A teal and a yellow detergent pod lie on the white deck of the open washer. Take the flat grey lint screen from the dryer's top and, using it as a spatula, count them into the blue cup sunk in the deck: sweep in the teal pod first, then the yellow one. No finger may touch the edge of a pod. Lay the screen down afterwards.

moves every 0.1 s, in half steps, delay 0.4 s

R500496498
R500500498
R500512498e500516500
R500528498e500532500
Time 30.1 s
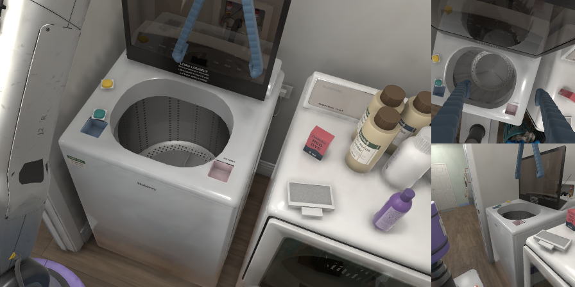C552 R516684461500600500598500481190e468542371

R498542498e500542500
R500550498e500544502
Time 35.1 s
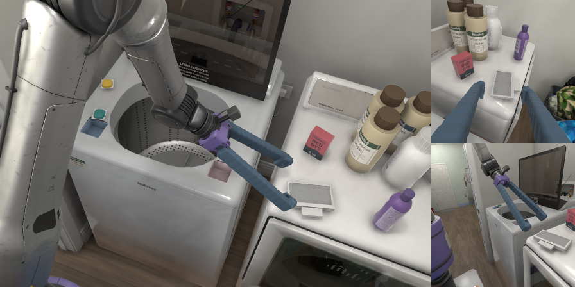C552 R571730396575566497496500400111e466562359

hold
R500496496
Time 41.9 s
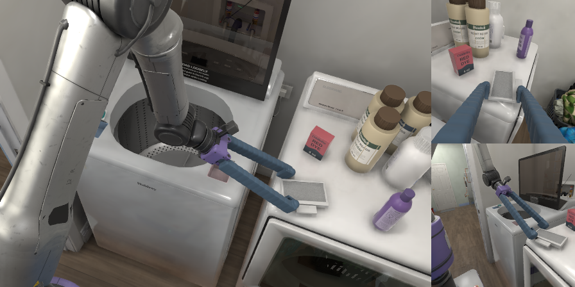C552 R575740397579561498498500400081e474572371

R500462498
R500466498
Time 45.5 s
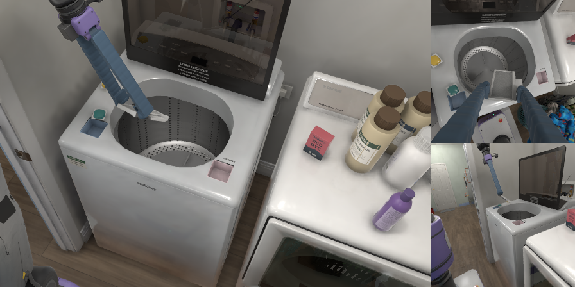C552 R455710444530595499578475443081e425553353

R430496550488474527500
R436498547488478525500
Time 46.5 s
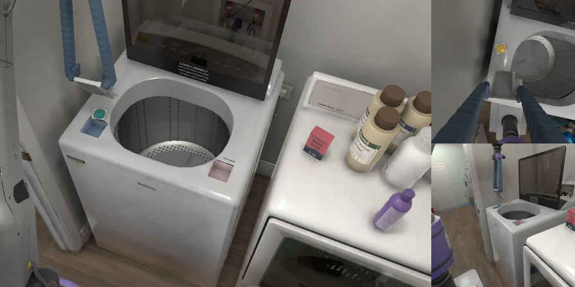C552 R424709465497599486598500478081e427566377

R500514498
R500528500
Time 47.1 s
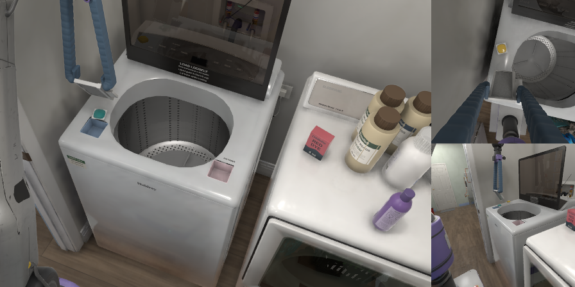C552 R425713465497599486598500479081e427567378

R491508463
R490498457
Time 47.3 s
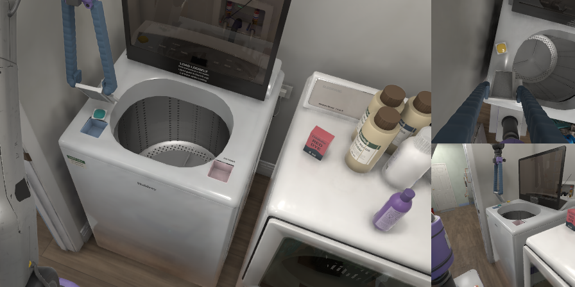C552 R425718464497599486598500479081e427568380

R490496457
R493498458
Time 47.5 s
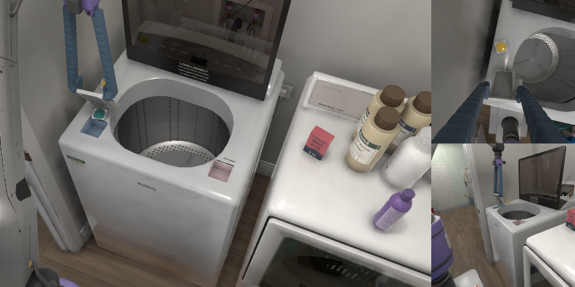C552 R424722462497599486598500479081e427568379

R493498460
R493498468
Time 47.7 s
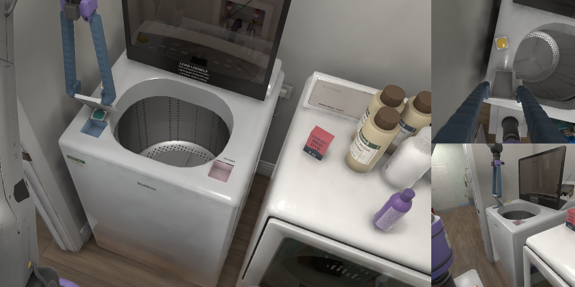C552 R424722459497599487598500479081e427567378

R494498478
R497498488
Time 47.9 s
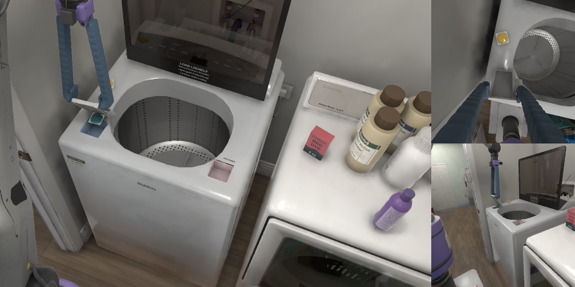C552 R422722453497599487598500479081e426563372

R500496496
hold
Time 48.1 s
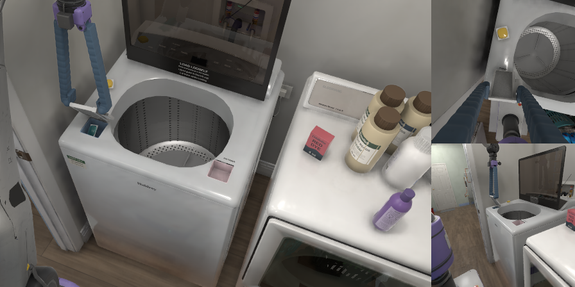C552 R422722450497599487598500479081e426562370

hold
R502490506500498500500
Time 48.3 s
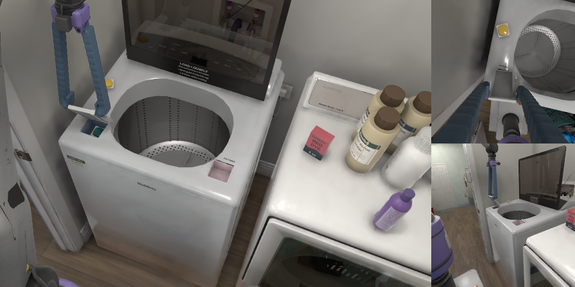C552 R421722448497599487598500479081e426561369

R503482516500494500500
R507470532500490500500
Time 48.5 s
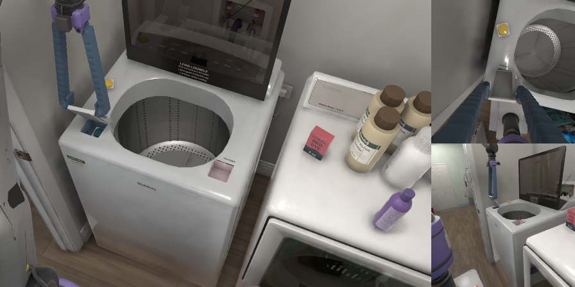C552 R421722448497599486598500479081e426561370

R510460547500486500500
R514456567500486500500
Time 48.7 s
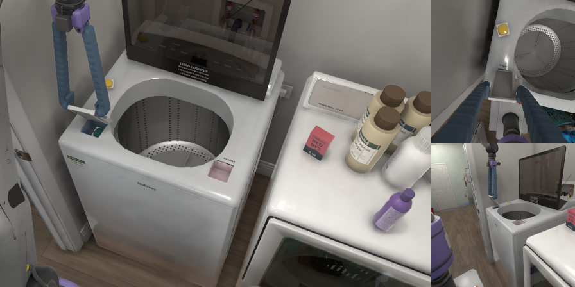C552 R422722449497599486598500480081e426562370

R517462583502488500500
R516474593502492498500
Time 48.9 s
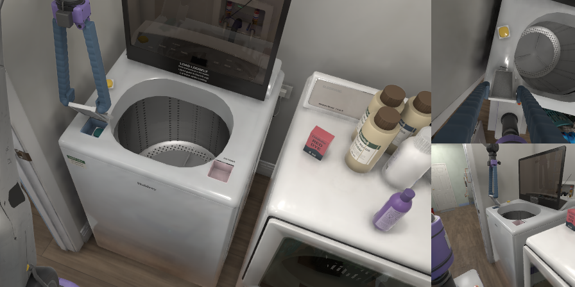C552 R422719452498599486599500483081e426563371

R514484597
R512490599502498500500
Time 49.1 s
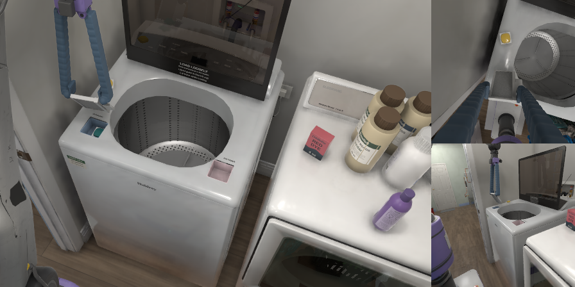C552 R424714459498599486599500488081e426565375

R514492597
R513494587
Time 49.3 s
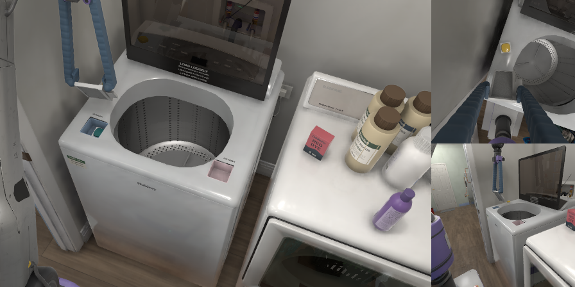C552 R425711469499599485600500492081e427570382

R510496571
R506494550
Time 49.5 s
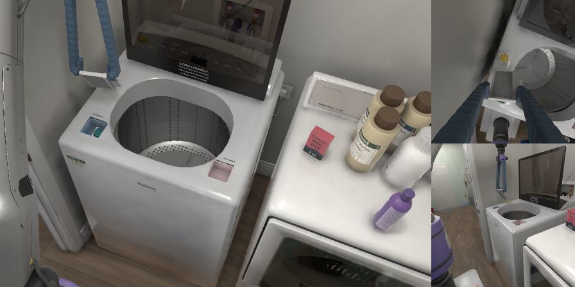C552 R427710480499599485600500492081e427577391

R502494530
R501496512
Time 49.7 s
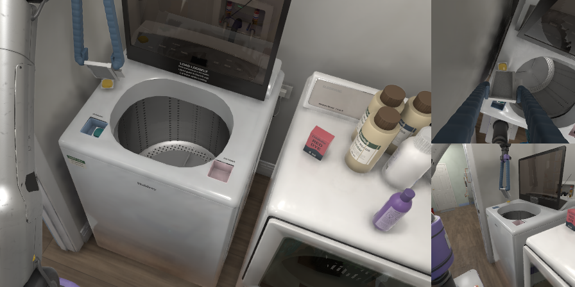C552 R428710490499599484600500493081e428585399

hold
hold
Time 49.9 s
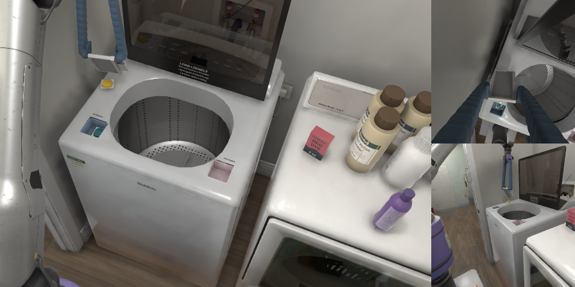C552 R429710496499599485600500493081e428590404

R500504498
R500516500
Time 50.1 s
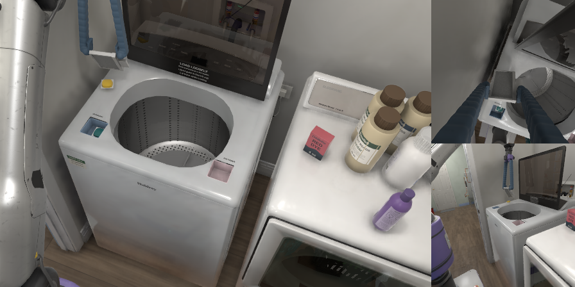C552 R429710498499599485600500493081e428592405

R500530502
R500540500
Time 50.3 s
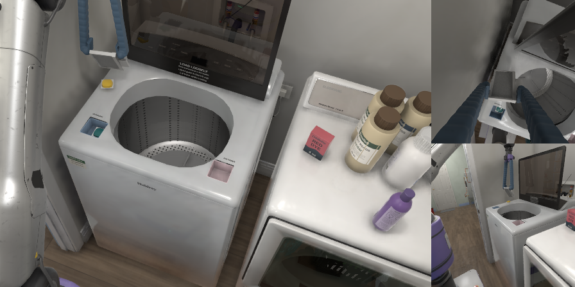C552 R429710497499599486600500493081e428591405

R500536480
R499524458
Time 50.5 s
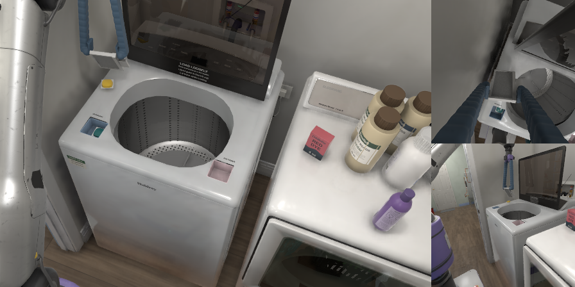C552 R429712498499599486600500493081e428592405

R495506442
R493500436
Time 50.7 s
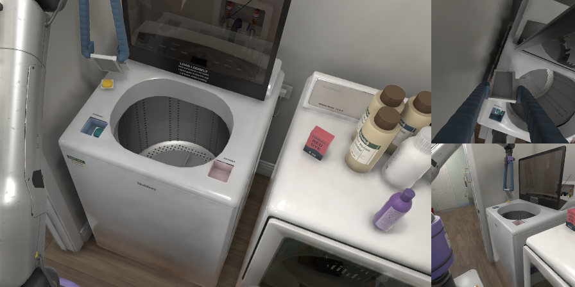C552 R429715498499599486600500493081e428592406

R495498434
R495498434
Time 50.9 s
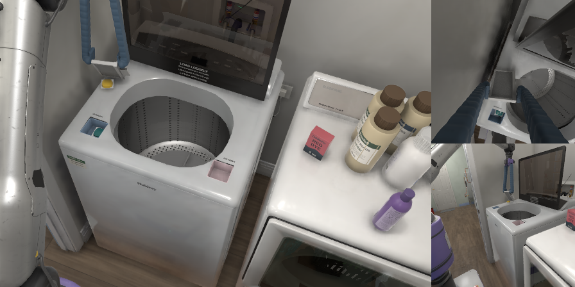C552 R429720494499599486600500493081e428590403

R493498434
R493500434
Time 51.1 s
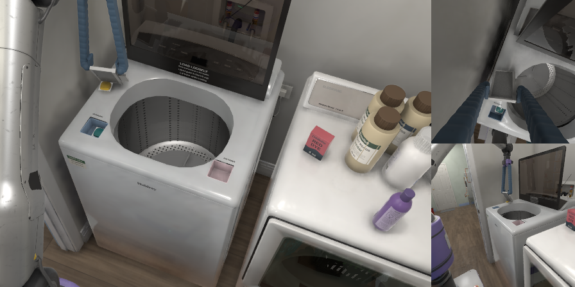C552 R428720487499599487600500493081e428583397

R495500436
R495498436
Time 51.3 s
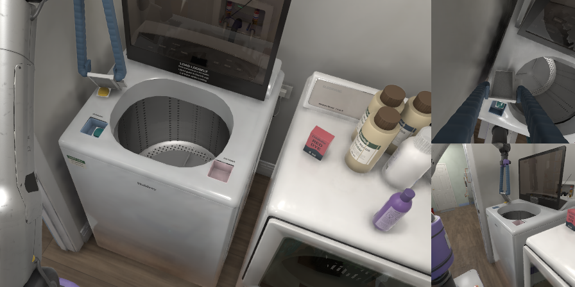C552 R428721481499599487600500493081e428578392

R495498438
R495498442
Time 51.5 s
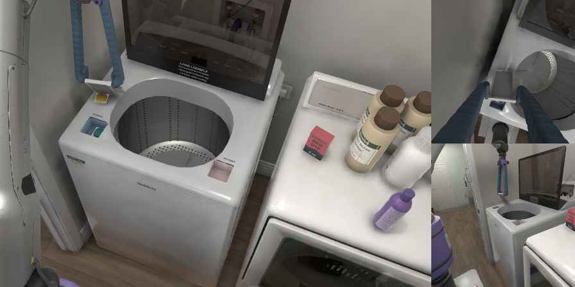C552 R427721474499599487600500493081e427574387

R496498448
R496498452
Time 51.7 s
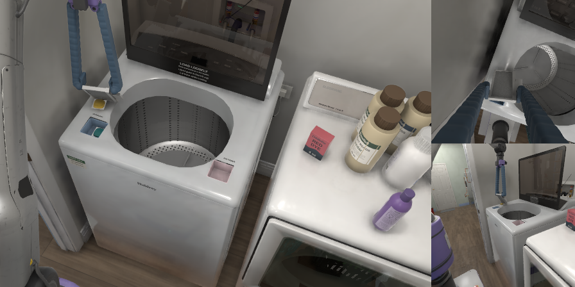C552 R427722467499599487600500493081e427570382

R496498456
R497498458
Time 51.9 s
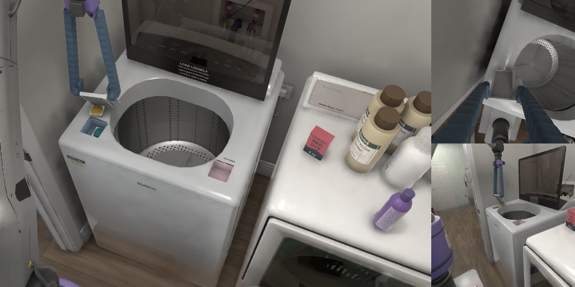C552 R426722461499599487600500493081e427567378

R497498466
R496498476
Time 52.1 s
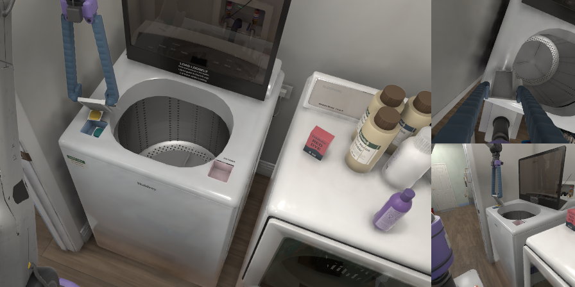C552 R426722456499599487600500493081e427565374

R499498486
hold
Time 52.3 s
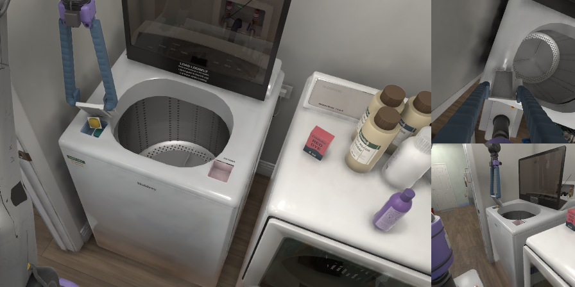C552 R426722451499599486600500493081e427563372

hold
hold
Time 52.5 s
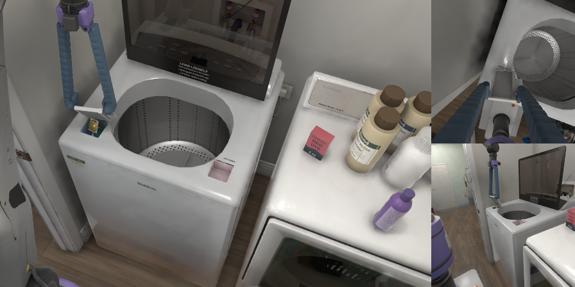C552 R425722449499599486600500493081e427562370

R502484498
R506468496
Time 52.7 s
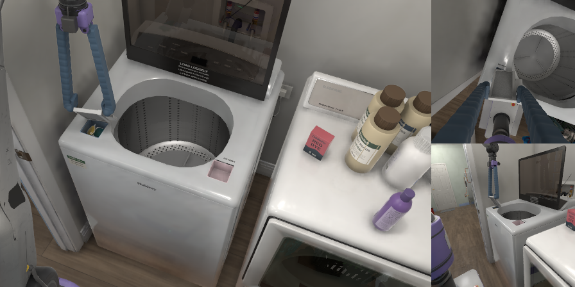C552 R425722448499599486600500493081e427561370

R517446489504504498500
R533434481505508494500
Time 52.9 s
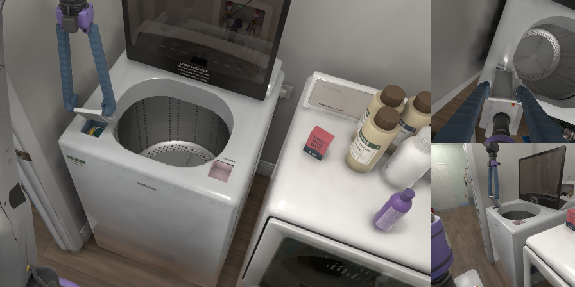C552 R425722448499599486600500493081e427562370

R551444466509514487500
R564468455510520479500
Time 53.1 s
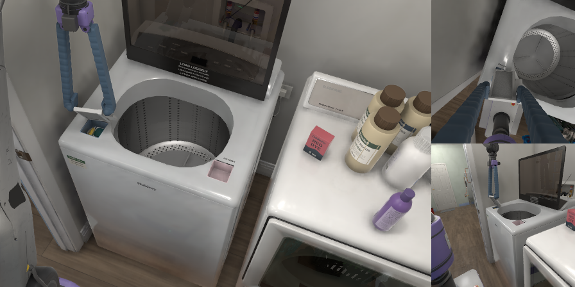C552 R426719448499599486600500493081e427561368

R570486452512526475500
R569494456512528473500
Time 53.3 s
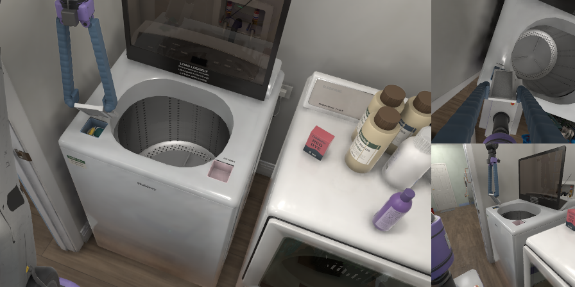C552 R429713446500599488599499490081e428557362

R567500460510528473500
R565502466510526473500
